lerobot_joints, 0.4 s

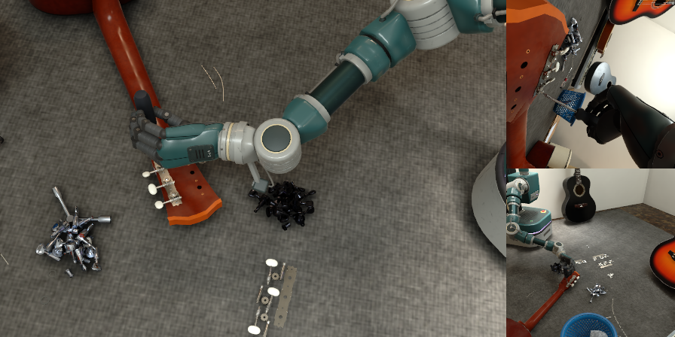R joints 21 49 -33 73 145 53 -157, 587 -566 145, 9 -96 -25, 99 8 6, 18, tips 3 29 123, 21 61 125, 3 63 126, -13 64 123, -27 63 109. Torso joints 9. Camera 823 -87 1004, -34 -33 -88, -80 60 8
{"j1.pos": 21.0, "j2.pos": 49.1, "j3.pos": -33.4, "j4.pos": 73.3, "j5.pos": 145.2, "j6.pos": 53.4, "j7.pos": -156.6, "grip.pos": 19, "thumb_x.pos": 2.7, "thumb_y.pos": 28.5, "thumb_z.pos": 122.9, "index_x.pos": 21.0, "index_y.pos": 60.5, "index_z.pos": 125.1, "middle_x.pos": 3.3, "middle_y.pos": 63.3, "middle_z.pos": 126.3, "ring_x.pos": -13.3, "ring_y.pos": 64.1, "ring_z.pos": 123.2, "little_x.pos": -27.0, "little_y.pos": 62.9, "little_z.pos": 108.6, "t1.pos": 8.8}

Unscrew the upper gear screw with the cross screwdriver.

{"j1.pos": 10.6, "j2.pos": 58.3, "j3.pos": -31.7, "j4.pos": 75.9, "j5.pos": 123.8, "j6.pos": 32.7, "j7.pos": -131.1, "grip.pos": 3, "thumb_x.pos": 8.5, "thumb_y.pos": 50.5, "thumb_z.pos": 116.8, "index_x.pos": 20.6, "index_y.pos": 50.6, "index_z.pos": 121.6, "middle_x.pos": 3.8, "middle_y.pos": 56.8, "middle_z.pos": 123.9, "ring_x.pos": -12.6, "ring_y.pos": 58.6, "ring_z.pos": 121.5, "little_x.pos": -27.0, "little_y.pos": 62.9, "little_z.pos": 108.6, "t1.pos": 8.7}
